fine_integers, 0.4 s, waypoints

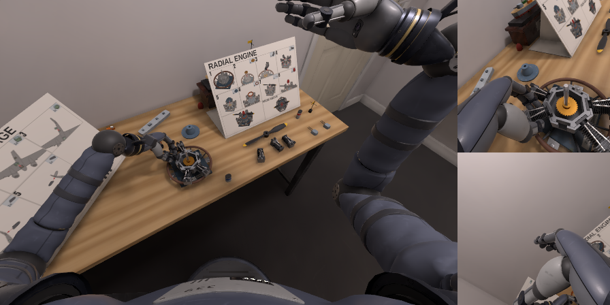R 454 -98 531, -11 99 5, 99 11 5, 96, tips 15 -12 123, 21 106 124, 4 106 125, -13 107 122, -28 104 102. L 506 207 70, -6 -34 -94, -99 15 1, 19, tips 15 -29 124, 23 -63 125, 6 -64 125, -10 -43 56, -22 -42 51. Base. Head 0 54. Camera 123 0 625, 58 0 -81, 0 -100 0
45384,-9836,53070,-10675,-12557,-11808,9600,1493,-1206,12306,2112,10566,12424,394,10633,12532,-1255,10669,12163,-2815,10436,10223,50648,20656,6956,18656,-21543,3156,1935,1481,-2923,12415,2326,-6348,12519,631,-6367,12527,-1023,-4325,5587,-2207,-4200,5090,0,0,0,2,9504

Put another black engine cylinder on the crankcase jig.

45394,-9833,53071,-10674,-12558,-11808,9600,1492,-1200,12307,2113,10562,12425,393,10631,12533,-1256,10666,12164,-2815,10434,10224,50653,20669,5911,18698,-21588,3061,410,1842,-5520,11508,2164,-5165,12128,524,-5164,12017,-1077,-4281,5549,-2156,-4173,5132,3,1,-3,25,9506
